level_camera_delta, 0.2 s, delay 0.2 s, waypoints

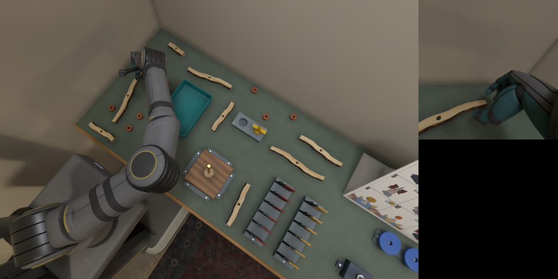R -273 631 407, -40 91 -13, -30 0 96, 23, tips 13 15 104, 13 65 105, 5 37 62. Base. Camera 729, 0 97 23, 100 0 0

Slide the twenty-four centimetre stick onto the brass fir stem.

R480510490500458500500t500500500i500500500m500500501 B501500500
